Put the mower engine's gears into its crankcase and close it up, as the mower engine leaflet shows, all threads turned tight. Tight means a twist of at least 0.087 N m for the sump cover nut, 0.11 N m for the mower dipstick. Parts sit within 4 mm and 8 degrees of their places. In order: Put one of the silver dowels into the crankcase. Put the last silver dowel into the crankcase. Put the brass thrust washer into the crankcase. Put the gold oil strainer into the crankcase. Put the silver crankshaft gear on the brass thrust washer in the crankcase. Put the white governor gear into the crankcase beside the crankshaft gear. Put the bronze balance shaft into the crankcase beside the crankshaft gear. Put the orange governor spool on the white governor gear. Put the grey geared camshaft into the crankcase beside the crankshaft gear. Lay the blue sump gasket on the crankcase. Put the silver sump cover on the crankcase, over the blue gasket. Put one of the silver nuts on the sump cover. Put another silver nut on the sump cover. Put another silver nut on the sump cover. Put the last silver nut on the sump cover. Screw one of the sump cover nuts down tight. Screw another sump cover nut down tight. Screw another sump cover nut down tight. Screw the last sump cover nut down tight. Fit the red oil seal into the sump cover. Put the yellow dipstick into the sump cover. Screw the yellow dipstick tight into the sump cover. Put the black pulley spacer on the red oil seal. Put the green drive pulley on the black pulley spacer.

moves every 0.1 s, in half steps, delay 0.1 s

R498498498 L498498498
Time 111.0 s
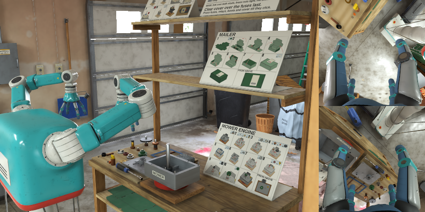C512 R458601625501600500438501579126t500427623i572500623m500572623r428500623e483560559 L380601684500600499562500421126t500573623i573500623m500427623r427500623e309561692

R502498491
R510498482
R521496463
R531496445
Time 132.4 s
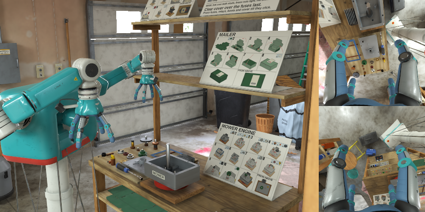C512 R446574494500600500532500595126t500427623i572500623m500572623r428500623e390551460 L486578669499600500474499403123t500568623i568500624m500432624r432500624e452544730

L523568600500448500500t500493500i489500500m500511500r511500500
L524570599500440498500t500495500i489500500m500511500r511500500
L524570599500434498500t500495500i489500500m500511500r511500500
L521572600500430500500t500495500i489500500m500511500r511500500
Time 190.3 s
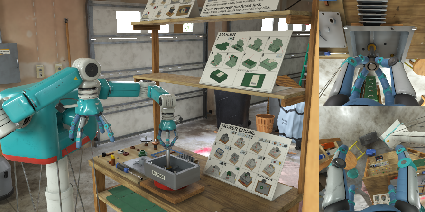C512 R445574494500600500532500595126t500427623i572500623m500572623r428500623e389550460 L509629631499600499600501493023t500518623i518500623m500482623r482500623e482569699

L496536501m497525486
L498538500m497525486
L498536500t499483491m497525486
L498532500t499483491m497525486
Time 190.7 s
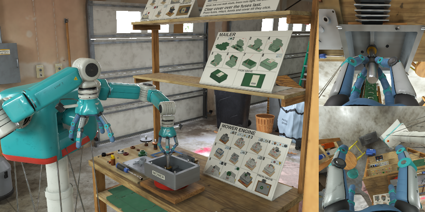C512 R445574494500600500532500595126t500427623i572500623m500572623r428500623e389550460 L509637631499600499600501493023t500518623i518500623m500482623r482500623e481573698

L498526500t499483491m497525486
L498524500t499483491m497525486r525500485e500506498
L498520500t499483491m497525486
L498514500t499483491m497525486
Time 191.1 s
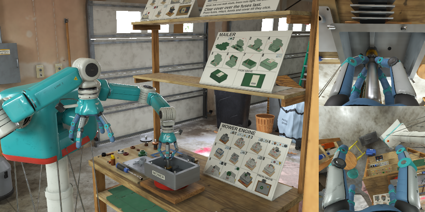C512 R446574494500600500532500595126t500427623i572500623m500572623r428500623e389550460 L509644631499600499600501493023t500518623i518500623m500482623r482500623e481576697

L498508500t499483491m497525486
Lt499483491m497525486
Lt499483491m496525486
Lt499483491m496525486
Lt499483491m496525486
Lt500491496i488500494m498513494r514500494
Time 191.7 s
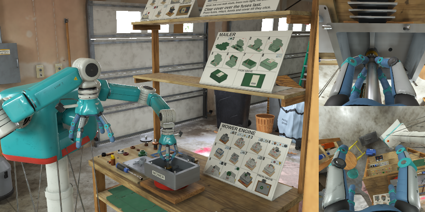C512 R445574494500600500532500595126t500427623i572500623m500572623r428500623e389550460 L508646631499600499600501493023t500518623i518500623m500482623r482500623e481577697

L498498500t500501500i499500500m500501500r501500500
Lt500502500i501500500m500499500r499500500
Lt500503500i503500500m500498500r497500500
Lt500503499i503500499m500497499r497500499
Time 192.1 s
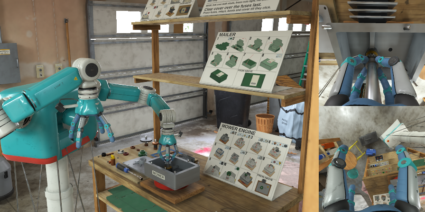C512 R445574494500600500532500595126t500427623i572500623m500572623r428500623e389550460 L508646631499600499600501493027t500521623i520500623m500480624r480500624e481577697

Lt500507499i507500499m500492499r493500499
Lt500505500i506500500
Lm500494500r495500500
Lm500498500
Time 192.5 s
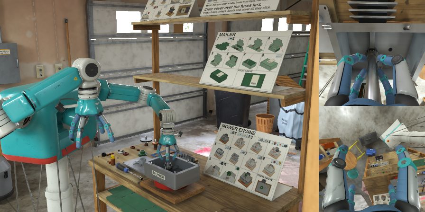C512 R445574494500600500532500595126t500427623i572500623m500572623r428500623e389550460 L508646631499600499600501493039t500526623i526500622m500474623r474500623e481577697

hold
L498490502
L498476502
L498474500
hold
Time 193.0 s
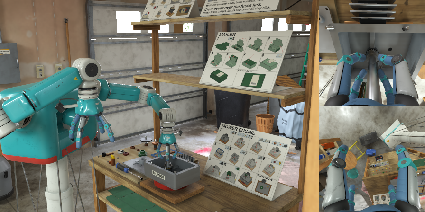C512 R446574494500600500532500595126t500427623i572500623m500572623r428500623e389550460 L509644631499600499600501493041t500527623i527500623m500473623r473500623e481576697

hold
hold
Lt500503501i504500502m500498501r496500501
L498496500t500514504i518500504m500487504r484500504
Lt500528504i542500501m500471504r461500501
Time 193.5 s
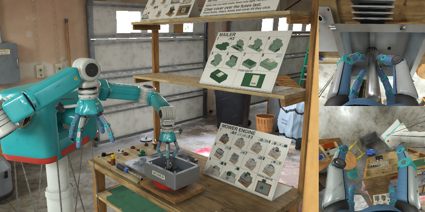C512 R445574494500600500532500595126t500427623i572500623m500572623r428500623e389550460 L508643631499600499600501493041t500527623i527500623m500473623r472500623e481575697

Lt500536501i561500488m500463501r442500490
Lt500532497m500465496r451500487
Li533500484
Lt500512496i514500490
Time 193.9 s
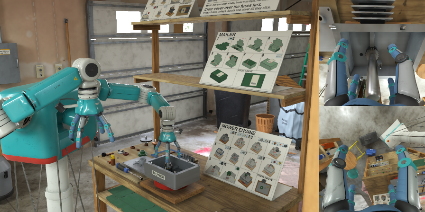C512 R445574494500600500532500595126t500427623i572500623m500572623r428500623e389550460 L508642631499600499600501493110t500562626i581500620m500439627r422500621e481575697

Li507500494r490500492
Lt500502499
L492490510t500489500m500509500
L481474528t500486500i502500498m500513500
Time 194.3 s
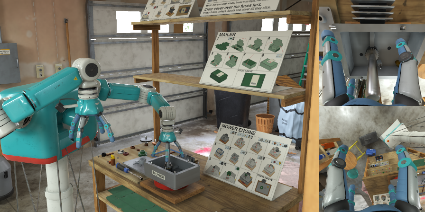C512 R445574494500600500532500595126t500427623i572500623m500572623r428500623e389550460 L508642631499600499600501493126t500573623i594500611m500428623r407500611e481575697

L465476556500504500500t500488500m500512500
L446498585500508500500t500492500m500511500
L433516602500510500500t500494500m500511500
L430520606500512500500t500494500m500512500
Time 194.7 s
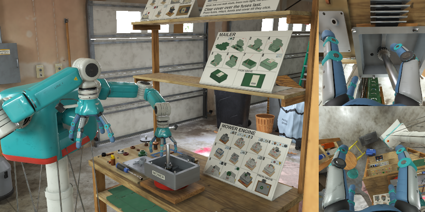C512 R446574494500600500532500595126t500427623i572500623m500572623r428500623e389550460 L501640643499600499600501490105t500559623i594500611m500441623r404500608e476571709

L430520606500514500500t500494500m500511500
L430520606500514500500t500494500m500512500
L430520606500514502500t500493500m500512500
L430518608500516502500t500492500m500512500
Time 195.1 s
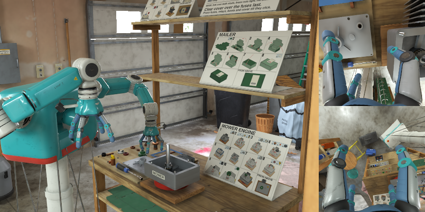C512 R445574494500600500532500595126t500427623i572500623m500572623r428500623e389550460 L486645666500600499598500481084t500552623i594500611m500454623r404500608e459564728

L430518608500516500500t500492500m500512500
L432518608500516500500t500492500m500511500
L432518608502516500500t500489500m500506500
L434518607502516500500t500488500m500504500
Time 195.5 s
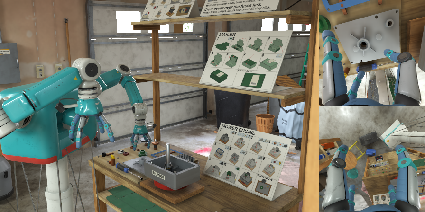C512 R445574494500600500532500595126t500427623i572500623m500572623r428500623e389550460 L470649689499600499595501469062t500543623i594500611m500467623r404500608e441549737

L434518607500518500500
L435516609500516500500t500496499i502500498m500509498r501500501
L435512609500514500500t500497500i503500497m500501500r499500500
L437510611500516500500t500494499i502500498m500507498r501500501
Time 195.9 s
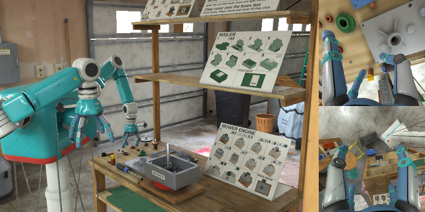C512 R445574494500600500532500595126t500427623i572500623m500572623r428500623e389550460 L455653713499600500590500457046t500531623i594500611m500472623r404500608e430536737

L446508603500514500500t500497500i503500497m500497500r499500500
L457504587500510500500e489490498
L464502573500508500500m500496501e488498502
L469506568500508500500e489506506
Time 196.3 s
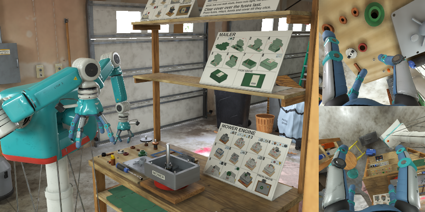C512 R445574494500600500532500595126t500427623i572500623m500572623r428500623e389550460 L442655735499600500586500448040t500528623i593500611m500474622r404500608e427531736

L475518556500506500500e494520511
L481532545500506500500e499534516
L481538539500506500500
L484534530
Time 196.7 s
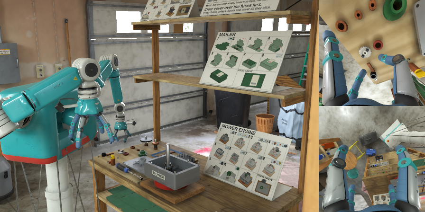C512 R445574494500600500532500595126t500427623i572500623m500572623r428500623e389550460 L436659747499600500583500445042t500528623i593500611m500472623r403500608e426535738

L489526517500502500500
L495522505500502500500
L498522500
L498520502
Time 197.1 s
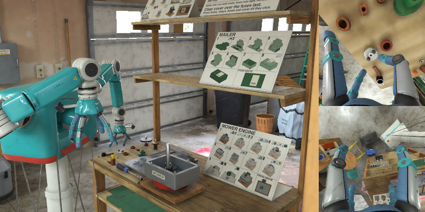C512 R445574494500600500532500595126t500427623i572500623m500572623r428500623e389550460 L434666751499600500582500443042t500528623i593500611m500472623r403500608e428541740

Re500500500 L499514504e516516499
hold
hold
L500502498500502500500
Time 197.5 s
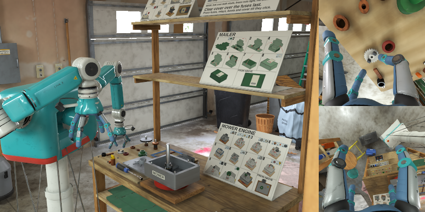C512 R445573494501600500532500595126t500427623i572500623m500572623r428500623e389550460 L434669752499600500582501443042t500528623i593500611m500472623r403500608e431544740

hold
hold
L500500502500500498500
L502508502
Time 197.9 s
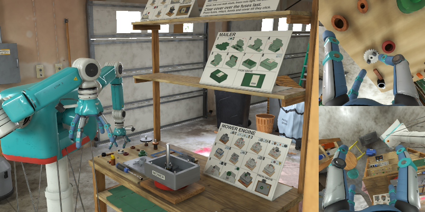C512 R445574494500600500532500595126t500427623i572500623m500572623r428500623e389550460 L434669751499600500582501442042t500528623i593500611m500472623r403500608e431544740

L502512502500500498500e513516502
L502514502500500498500e513516503
L503518504502500498500e513522503
L498526502
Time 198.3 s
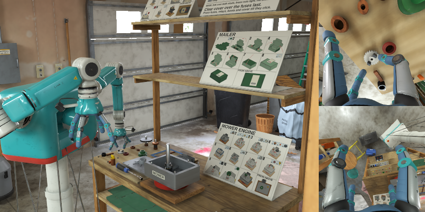C512 R445573494501600500532500595126t500427623i572500623m500572623r428500623e389550460 L435671752500600500582500442042t500528623i593500611m500472623r403500608e432546740

L500520500500500498500
L500510500
L500502500
hold
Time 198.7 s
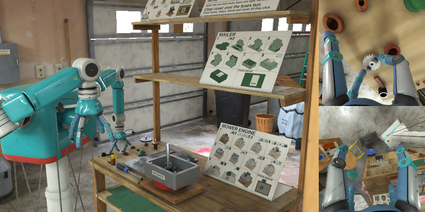C512 R445574494500600500532500595126t500427623i572500623m500572623r428500623e389550460 L434676752501600500582499442042t500528623i593500611m500472623r403500608e433551741

hold
hold
hold
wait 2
L500498500t500496500m500505500
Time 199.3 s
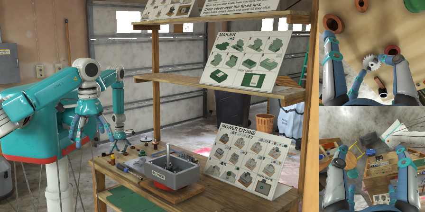C512 R445574494500600500532500595126t500427623i572500623m500572623r428500623e389550460 L435676752501600500582499442042t500528623i593500611m500472623r403500608e433551741

hold
Lt500496500m500505500
Lt500496500m500505500
Lt500498500m500501500
Lt500497499i503500498m500505498r501500501
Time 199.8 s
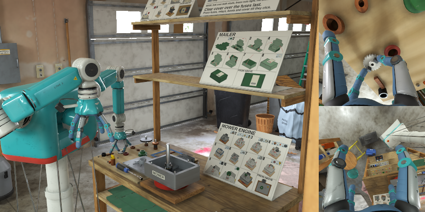C512 R445574494500600500532500595126t500427623i572500623m500572623r428500623e389550460 L435676752501600500582499442034t500524623i593500611m500476624r403500608e433551741

Lt500494497i501500499m500510495r504500504
Lt500491496i497500502m500514494r505500504
L500496500i495500504r505500504
L500486500i495500504r505500504
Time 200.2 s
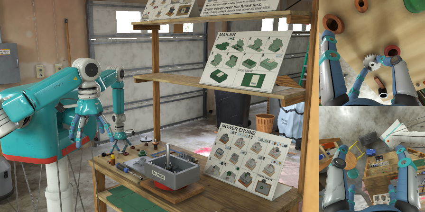C512 R445574494500600500532500595126t500427623i572500623m500572623r428500623e389550460 L435676752501600500582499442032t500523623i592500612m500478622r407500611e433551741

L498476500i495500504r505500504
L498472500i494500504r505500504
L498472498i494500504r506500504
L498472498i495500503r506500504
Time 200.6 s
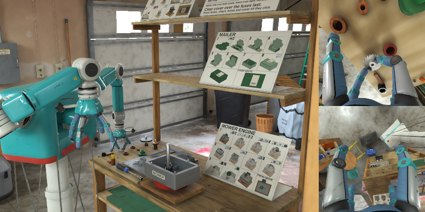C512 R445574494500600500532500595126t500427623i572500623m500572623r428500623e389550460 L435672752502600500582499442032t500523623i586500616m500478622r412500616e432547740

L500472502i495500503
L502468502r504500502
L505462503i496500502e483468495
L505460503501502504500
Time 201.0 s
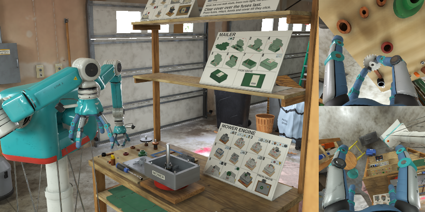C512 R445574494500600500532500595126t500427623i572500623m500572623r428500623e389550460 L435665752502600500582498442032t500523623i581500619m500478622r418500619e430541740

L509456502i497500501r503500502
L503456505500502502500i497500501r504500502
L507460503
L539458510500502500500i497500501r501500500
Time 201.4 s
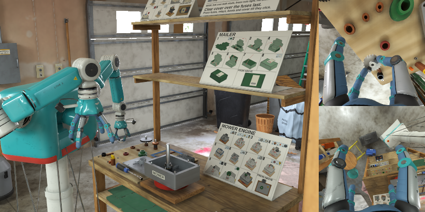C512 R445574494500600500532500595126t500427623i572500623m500572623r428500623e389550460 L436657752501600500581499441032t500523623i577500621m500478622r421500621e427534738

L579454518500504500500r501500500
L599460496500506500500r502500500
L602468461500508500500
L592472432500508500500
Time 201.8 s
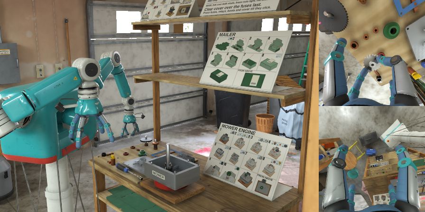C512 R445574494500600500532500595126t500427623i572500623m500572623r428500623e389550460 L454649752501600500579499438032t500523623i575500622m500478622r424500621e428529735

L584470413500508500500e513498493
L576470405500508500500
L572468404500508500500
L567468400500508500500
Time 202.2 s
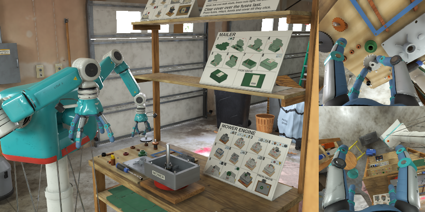C512 R445574494500600500532500595126t500427623i572500623m500572623r428500623e389550460 L472643734500600500574500433032t500523623i575500622m500478622r425500621e432528733

L565468397500508500500
L558468394500510500500
L552468395500510498500
L547468392500508498500
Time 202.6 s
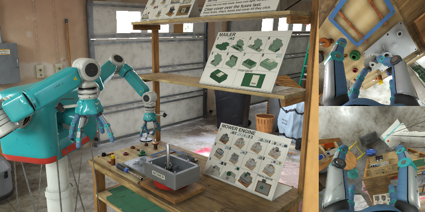C512 R445574494500600500532500595126t500427623i572500623m500572623r428500623e389550460 L487636711500600500569500428032t500523623i575500622m500478622r425500621e435536736

L544466389500508500500
L538468388500510500500
L534468387500510500500
L527468384500510500500
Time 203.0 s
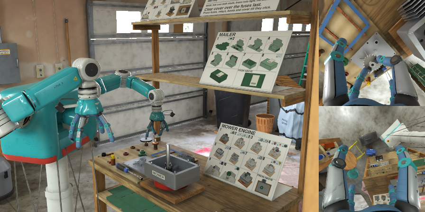C512 R445574494500600500532500595126t500427623i572500623m500572623r428500623e389550460 L497630687501600500564500424032t500523623i575500622m500478622r425500621e444558737

L521468383500510500500e583554438
L515468383500510500500e584540423
L510468381500508500500e580538414
L508468380500508500500e575528409
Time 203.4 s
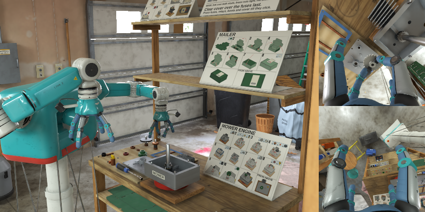C512 R445574494501600500532500595126t500427623i572500623m500572623r428500623e389550460 L502623661500600500559500419032t500523623i575500622m500478622r425500621e462572725

L506470380500508500500
L506472380498508500500e563498399
L506482380498508500500e554488397
L505516395500506500500e538508406
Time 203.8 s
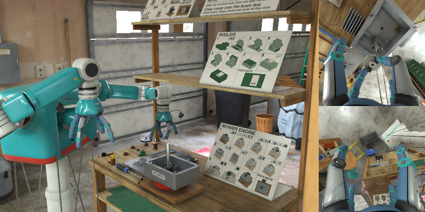C512 R446574494500600500532500595126t500427623i572500623m500572623r428500623e389550460 L505618634499600500554500416032t500523623i575500622m500478622r425500621e478576704

L503560418500506500500e519538423
L502590453498506500500
L501600484
L498586498500504498500
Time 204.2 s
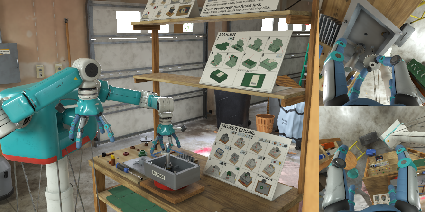C512 R446574494500600500532500595126t500427623i572500623m500572623r428500623e389550460 L506633619499600500550501413032t500523623i575500622m500478622r425500621e484582687

L498562502
L498532500
L498508500
hold
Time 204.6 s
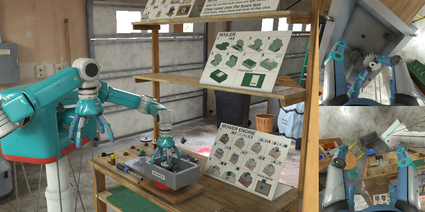C512 R445574494500600500532500595126t500427623i572500623m500572623r428500623e389550460 L506645619499600501549501413032t500523623i575500622m500478622r425500621e482588686

hold
hold
L496506503496500499500
L495514505491500498500
L495514505t500491496m500511496
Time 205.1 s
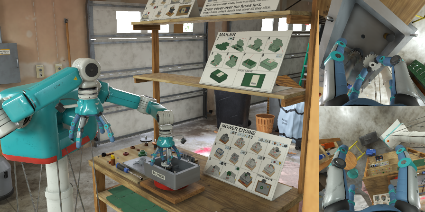C512 R445574494500600500532500595126t500427623i572500623m500572623r428500623e389550460 L506645619500600499549499413032t500523623i575500622m500478622r425500621e481589687

L496514503
L498518498
L500520498
L498520502
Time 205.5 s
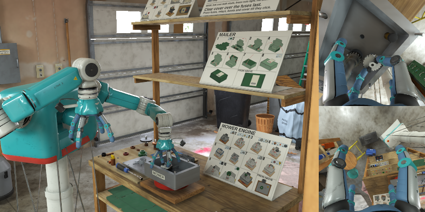C512 R445574494500600500532500595126t500427623i572500623m500572623r428500623e389550460 L505649619501600497548497413032t500523622i575500622m500477623r425500621e480591688

L499516504
hold
L498502502
hold
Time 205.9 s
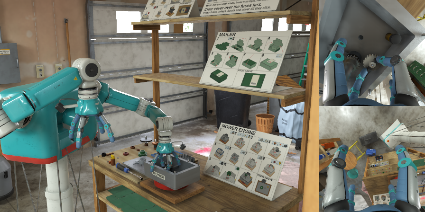C512 R445574494500600500532500595126t500427623i572500623m500572623r428500623e389550460 L505653619501600497548497413032t500522622i575500622m500477623r425500621e480593688

hold
Lt500494498m500510497
Lt500498499m500503499
Lt500501500m500499500
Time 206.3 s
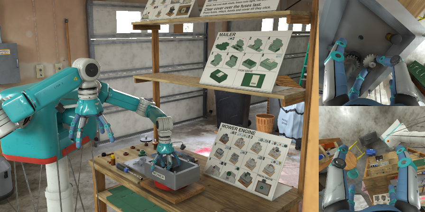C512 R445574494500600500532500595126t500427623i572500623m500572623r428500623e389550460 L505653619501600497548497413032t500523622i575500622m500477623r425500621e480593688

Lt500502500m500498500
Lt500503500m500497500
Lt500503500m500497500
Lt500503500i504500498m500496500r496500498
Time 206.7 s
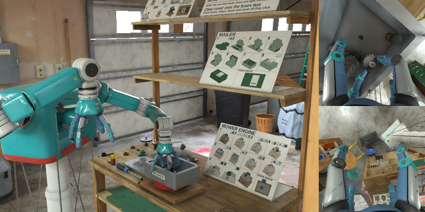C512 R445574494500600500532500595126t500427623i572500623m500572623r428500623e389550460 L505653619501600497548498413037t500525622i575500622m500474623r425500621e480593688

Li512500494r488500494
Lt500502501i514500492r487500493
Lr486500491
L498496502i510500493r489500492
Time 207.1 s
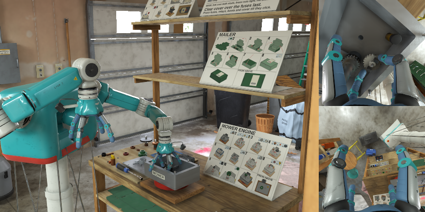C512 R445574494500600500532500595126t500427623i572500623m500572623r428500623e389550460 L505653619501600497548497413043t500528623i586500616m500471623r415500616e480593688

L498482502i508500494r491500494
L498468502
L499462504i504500497r497500498
L499464504
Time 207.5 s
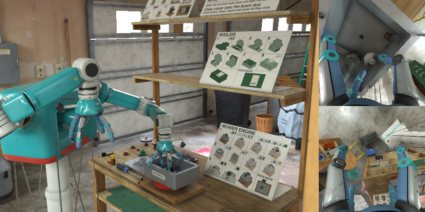C512 R446574494500600500532500595126t500427623i572500623m500572623r428500623e389550460 L505649619500600497548498413044t500529623i594500610m500471623r404500609e480591688

L498476502
hold
hold
Lt500501500
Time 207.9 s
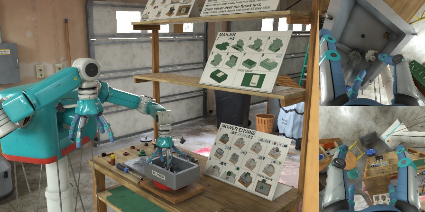C512 R445574494500600500532500595126t500427623i572500623m500572623r428500623e389550460 L505645619501600497549497413044t500529623i596500609m500471623r404500608e481589689

Lt500507502i497500503m500494502r503500503
Lt500521504i490500508m500480504r511500508
Lt500534502i482500512m500466502r519500512
Lt500533499i480500512m500464498r520500512
Lt500526496i484500508m500472496r515500508
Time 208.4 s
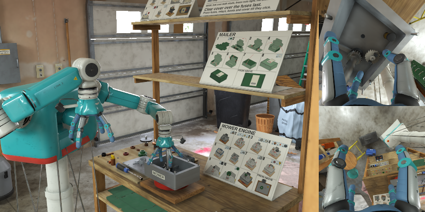C512 R445574494500600500532500595126t500427623i572500623m500572623r428500623e389550460 L505646619501600497549497413078t500547627i588500615m500455627r412500615e481589689

hold
hold
hold
L498466500500498500500t500496499i495500500m500504499r505500500
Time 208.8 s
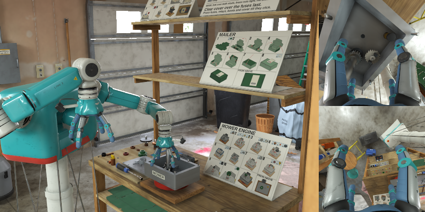C512 R445574494500600500532500595126t500427623i572500623m500572623r428500623e389550460 L505646619501600497549497413126t500572624i573500623m500428624r427500623e481589689

L498430500500494498500t500488500i487500500m500512500r512500500
L499400504500488498500t500488500r512500500
L497386515500484498500t500490500i489500500m500511500r511500500
L494400548498480498500t500493500i488500500m500510500r511500500
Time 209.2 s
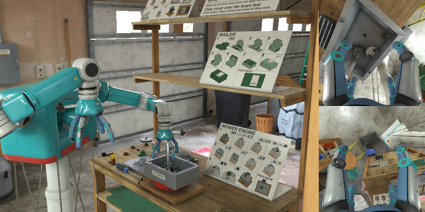C512 R445574494500600500532500595126t500427623i572500623m500572623r428500623e389550460 L505633619502600497553496415112t500563624i562500623m500437624r437500624e482583690

L491430584498476498500t500494500i488500500m500511500r511500500
L490476608498474498500t500495500i488500500m500511500r511500500
L490512619498474498500t500495500i488500500m500511500r511500500
L488530621498472498500t500493500i488500500m500511500r511500500
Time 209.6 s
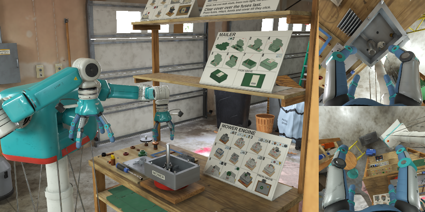C512 R445574494500600500532500595126t500427623i572500623m500572623r428500623e389550460 L504618635504600495567494426093t500555624i550500623m500449624r449500623e477575705

L488534621498470498500t500492500i488500500m500511500r511500500
L488534621496470499500t500491500i488500500m500512500r512500500
L488532621496468499500t500491500i488500500m500512500r512500500
L486532619496468499500t500491500i488500500m500513500r513500500
